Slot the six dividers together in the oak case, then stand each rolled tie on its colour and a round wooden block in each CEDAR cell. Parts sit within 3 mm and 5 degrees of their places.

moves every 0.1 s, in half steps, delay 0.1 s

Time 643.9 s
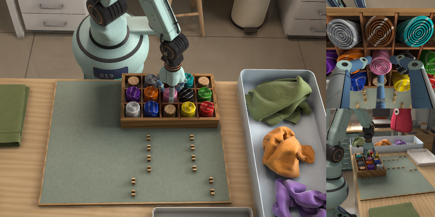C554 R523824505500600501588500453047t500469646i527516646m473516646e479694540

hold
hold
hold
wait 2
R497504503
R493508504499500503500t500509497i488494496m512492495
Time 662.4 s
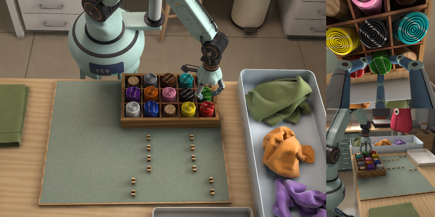C554 R556824507499600500561500579048t500468646i528516646m472516646e497706539

Rt500497500i503502500m497502500
Rt500497500
Ri502501500
Rt500498500
Ri501501500m499500500
hold
Rt500499500
Rm499501500
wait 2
R500484500
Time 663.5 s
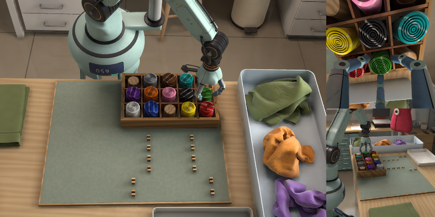C554 R556824507499600500561500579056t500464646i531518646m468518646e497706539

R496466499
R474456492500492500500
R446458482500482500500
R419474471500476500500
R403490466500472500500
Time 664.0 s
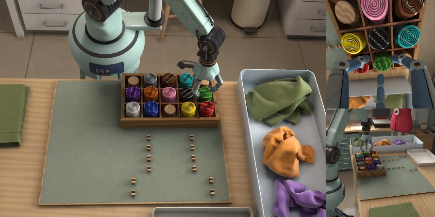C554 R548815504500600500554500584057t500464646i531518646m468518646e487700542

R398498464500468500500
R398500464499468503500
R396502464499468503500
R396500464499468503500
R405500467498472501500
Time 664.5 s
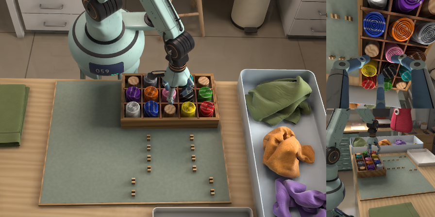C554 R520815494500600500527500596057t500464646i531518646m468518646e473695543

R422502473501478502500
R448506483501488502500
R474510492
R492506496498498501500
R499502498
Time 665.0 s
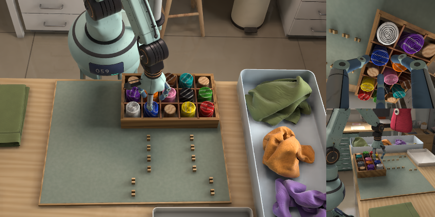C554 R505816489500600500514500599057t500464646i531518646m468518646e469695543

hold
hold
hold
R499518498501500502500
R499536496503500501500
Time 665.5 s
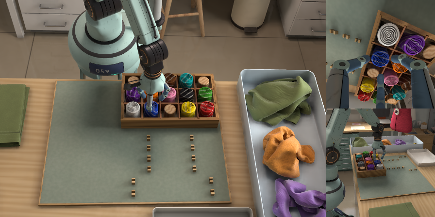C554 R505817489500600500514500599057t500464646i531518646m468518646e470695542

R501538497503500501500
R502530499t500504500i497498500m504498500
R500516500
R500506500t500504500i497498500m504498500
R500502500t500504500i497498500m504498500
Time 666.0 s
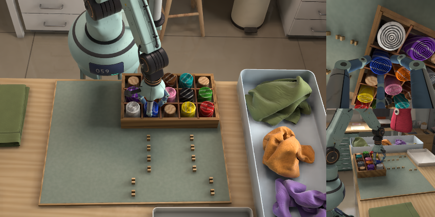C554 R505824489499600501514499599050t500467646i529517646m472517647e472698538

Rt500501500i498499500m502498500
Rt500506498i492495497m508495497
Rt500511496i486492495m514491494
Rt500513496i484491494m517490494
Rm516491494
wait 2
R500496500
R500492500
hold
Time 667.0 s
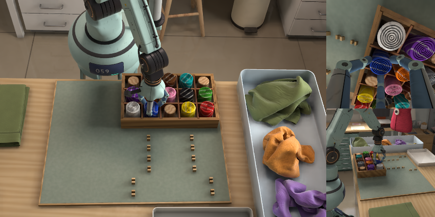C554 R505824489499600501514499599047t500469646i527515646m473516646e472697538

hold
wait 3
R499504498
R501508496t500509497i488494496m512493496
Rt500503499i496498499m504498499
Rt500499500i501500500m499501500
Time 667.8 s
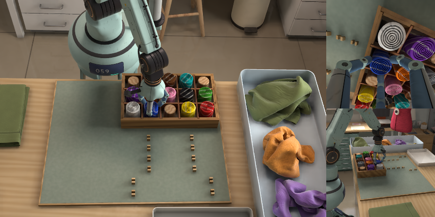C554 R505824488499600501514499599047t500469646i527516646m473516646e472698537

R500500500497500499500t500497500i503501500m497501500
Rt500497500i502501500
R500500500500500500500m498501500
Rt500498500
Ri501501500
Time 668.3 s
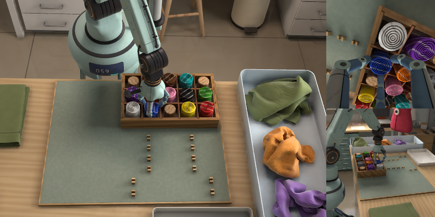C554 R505824488500600500514500599053t500466646i530517646m470517646e472698538

Rm499500500
Rt500499500m499500500
hold
R500498500
R500484500
R505466503500498500500
R521448512500490500500
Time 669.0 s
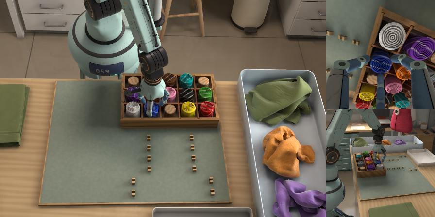C554 R505821488499600500513500599056t500464646i531518646m469518646e471696540

R541438523500482500500
R564450536500478500500
R584470546500476500500
R594488550502474499500
R594500550502476499500
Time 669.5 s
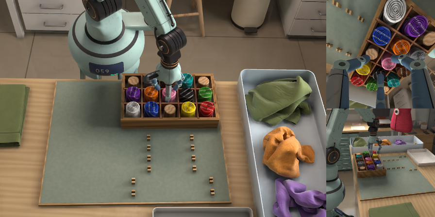C554 R524810498499600500493500600056t500464646i531518646m469518646e474694546

R582514545502478499500
R567526537499482498500
R540530519499490498500
R514526506502496499500
R503516501
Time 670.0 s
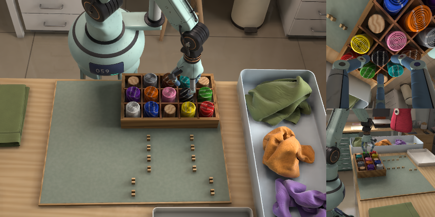C554 R538815506499600500479500598056t500464646i531518646m469518646e483697544

hold
hold
hold
hold
R499518498
R499536498499498498500
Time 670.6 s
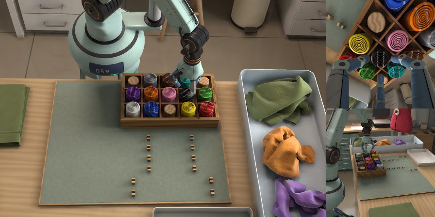C554 R538818506499600500479499598056t500464646i531518646m469518646e484698543

R500538500
R500528500500500500500t500504500i497498500m504498500
R500518500
Rt500504500
Rt500504500i501501500m504498500
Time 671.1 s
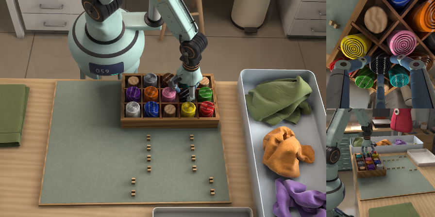C554 R538824506500600500479500598050t500467646i529516646m471517646e486700540

Rt500502499i497498499m504498499
Rt500507498i490494497m510494497
Rt500512496i483490494m515491494
Rm516490493
Rt500512496m515491494
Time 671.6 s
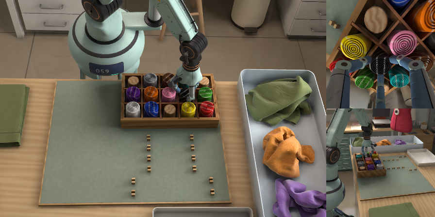C554 R538824506500600500479500598047t500468646i527515646m473516646e486700540

hold
hold
R500496500
R500494500
R500494500
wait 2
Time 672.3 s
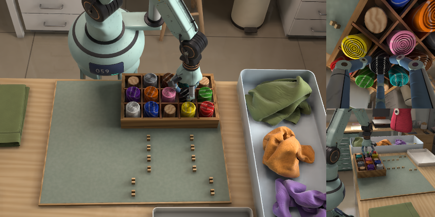C554 R538823506500600500479500598047t500468646i527515646m473515646e486700541

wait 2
R503504501
R503508503t500509497i489494496m511493496
R503506503t500503499i496498499m504498499
Rt500499500i501500500m499501500
R500500500t500497500i503501500m497502500
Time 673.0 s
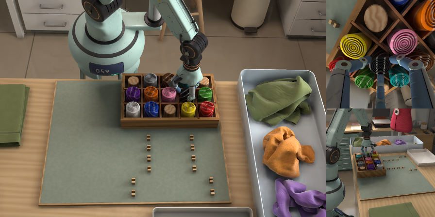C554 R539824506500600500479500598048t500468646i528516646m473516646e487700541

Ri502501500m498501500
hold
Rm499501500
Rt500499500i501501500m498501500
Ri501501501
hold
Ri501501501
R500498500
R500482500
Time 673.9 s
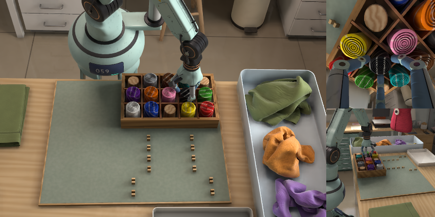C554 R539824506500600500479500598056t500464646i531518647m469518646e487700541

R498464501t500499501
R485442500500504500500
R468426500500510500500t500493501i506503500m494503501
R441430498500516500500t500489500i510506500m490506501
R415446498500520500500
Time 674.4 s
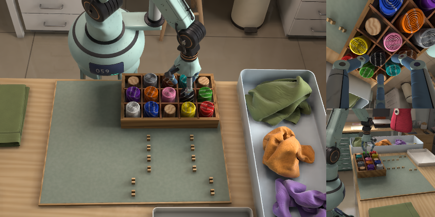C554 R531809506500600500486500599066t500458647i535520647m465520647e475694548

R401466498501520502500m494504500
R396482496501520502500
R392490497501520502500t500499500
R392496497501520502500
R392498497501520502500
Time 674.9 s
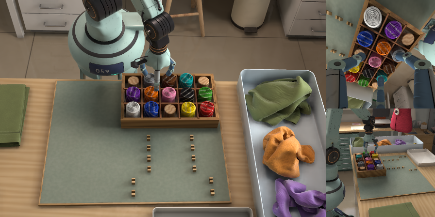C554 R503803505500600500505500600079t500452647i541524647m459524647e459688560

R391498495499520503500
R389498496499522503500
R390498498501520502500
R392496497501520502500
R391496495499520503500
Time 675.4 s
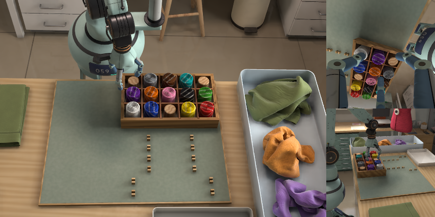C554 R474802505501600500524499597079t500452647i541524647m459524647e455687572

R392498497499520503500
R396500498501518502500
R419500497501512502500
R444502497501506504500
R472504498
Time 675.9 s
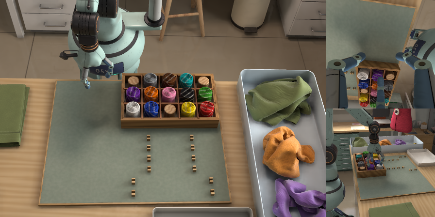C554 R451802504501600500537499593079t500452647i541524647m459524647e458687573

R491502499
hold
hold
R521502506500504500500t500506500i495497500m505497500
R546504512500508500500t500502500i498499500m502499500
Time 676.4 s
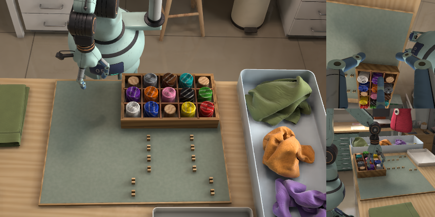C554 R451802504500600501538500592078t500453647i541523647m459524647e458687573

R574510520500518500500t500506499i492495499m508495499
R592516525499526498500t500505500i496497500m504497500
R601518526499530498500i496497500m505497500
R603518528499532498500t500505500i496498500m504498500
R605520527499532498500t500502499m504498499
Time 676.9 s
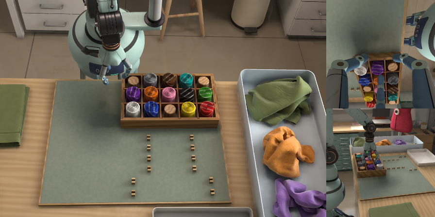C554 R475806511499600500558501581062t500461647i534519647m466520647e454687574

R605518527501532497500t500508498i490494497m510494497
R603518528501534497500t500503499i496498499m504498499
R604518530501534497500t500507499i492495498m508495498
R604518530501532496500t500498502i504503502m496502502
R603518528501532496500
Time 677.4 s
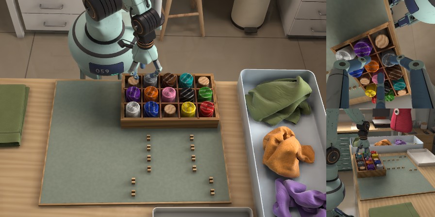C554 R503811519499600500580501560046t500467645i526515645m474515645e458688562

R596518524501528497500
R583518522501522497500t500498500
R555518516501514497500i501500500
R527518506
R509512501
